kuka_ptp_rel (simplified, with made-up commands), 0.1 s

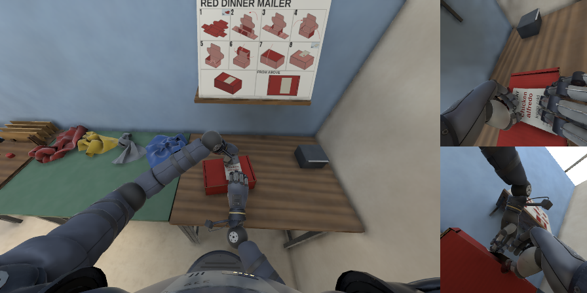R joints -19 3 -35 101 54 42 -68, 448 -53 981, 91 -8 -40, 40 4 91, 16, tips 15 30 124, 21 61 126, 4 60 125, -12 61 121, -27 63 109. L joints 43 12 -55 91 36 -75 11, 527 -37 971, -7 7 -100, -70 71 9, 14, tips 15 -32 125, 21 -60 125, 4 -61 125, -13 -62 122, -28 -65 109. Torso joints 836. Base. Head 1 49. Camera 127 2 1545, 66 1 -75, 1 -100 0

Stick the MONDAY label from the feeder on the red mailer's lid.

R: PTP_REL {A1 -0.50, A2 0.17, A3 -0.19, A4 0.36, A5 -0.24, A6 0.25, A7 0.04}
R: GRIP(14.0)
L: PTP_REL {A1 -0.03, A2 0.03, A3 -0.01, A4 0.14, A5 -0.05, A6 -0.06, A7 0.07}
L: GRIP(19.5)
L: SET_index({index_x -0.8, index_y -0.9, index_z -0.4})
